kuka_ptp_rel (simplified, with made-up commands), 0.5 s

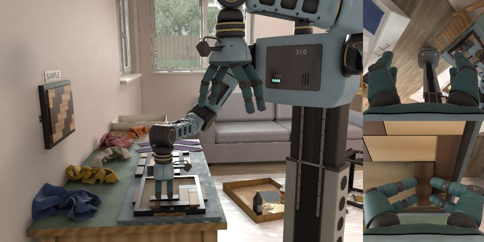R joints 24 24 -29 83 31 -94 -28, 485 -227 34, 0 0 -100, 63 77 0, 20, tips 19 -18 108, 19 18 108, -19 18 109, -19 -18 109. L joints 104 20 -87 64 -82 102 -44, 560 109 396, 0 0 -100, 0 -100 0, 112, tips 19 66 131, 19 -66 131, -19 -66 131, -19 66 131. Torso joints 816. Camera 1074 537 491, -65 -74 -20, -75 66 -2

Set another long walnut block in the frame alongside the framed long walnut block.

R: PTP_REL {A1 0.04, A2 -0.05, A3 -0.05, A4 -0.31, A5 -0.03, A6 0.23, A7 -0.09}
R: GRIP(21.7)
R: SET_thumb({thumb_x 0.0, thumb_y -9.0, thumb_z 4.0})
R: SET_index({index_x 0.0, index_y 13.0, index_z 7.0})
R: SET_middle({middle_x 0.0, middle_y 13.0, middle_z 7.0})
R: SET_ring({ring_x 0.0, ring_y -12.5, ring_z 6.5})
